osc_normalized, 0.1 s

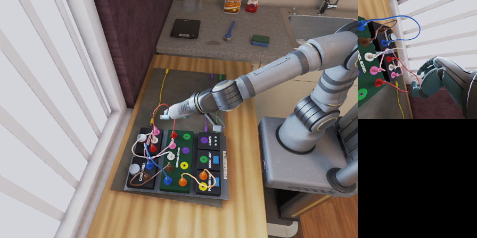R 525 90 1085, 26 -43 -86, 94 33 11, 11, tips 14 23 91, 14 56 91, 6 37 62. Base. Camera 448 507 1623, 9 -61 -79, -99 -14 -1

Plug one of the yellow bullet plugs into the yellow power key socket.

[0.030, -0.031, 0.023, 0.105, 0.023, -0.027, 0.73, 0.000, 0.000, 0.000, 0.000, 0.000, 0.000, 0.000, 0.000, 0.000, 0.000, 0.000, 0.000]
